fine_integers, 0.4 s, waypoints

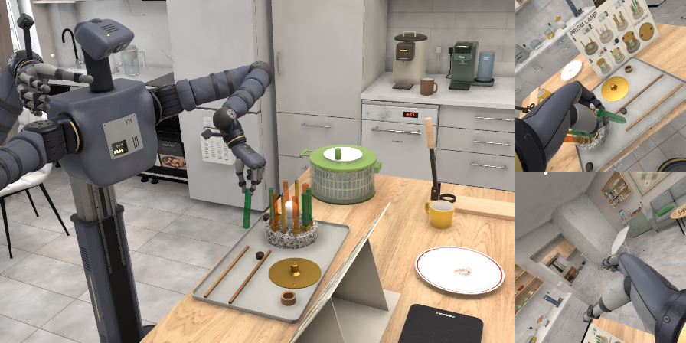R 517 -380 647, 95 29 -13, 30 -95 5, 96, tips 15 -12 123, 21 106 124, 4 106 125, -13 107 122, -28 104 102. L 476 151 205, 2 -15 -99, -100 -4 -1, 2, tips 15 -34 125, 16 -59 126, 7 -44 65, -10 -42 57, -22 -41 52. Camera 1409 -892 866, -60 70 -40, 77 63 -6
51743,-38045,64690,-22128,-3885,-19498,9600,1494,-1203,12307,2111,10565,12424,395,10633,12532,-1255,10668,12163,-2816,10436,10223,47633,15078,20459,21892,-21077,1771,229,1528,-3425,12458,1621,-5888,12605,652,-4421,6475,-1010,-4215,5738,-2156,-4143,5228

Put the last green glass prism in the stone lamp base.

51719,-38054,64685,-22131,-3873,-19505,9600,1492,-1200,12307,2112,10562,12425,393,10631,12533,-1256,10666,12164,-2816,10434,10224,44655,24921,21712,21970,-22962,-493,0,1704,-4903,11996,1872,-4384,12089,647,-4418,6366,-1023,-4225,5717,-2134,-4166,5165
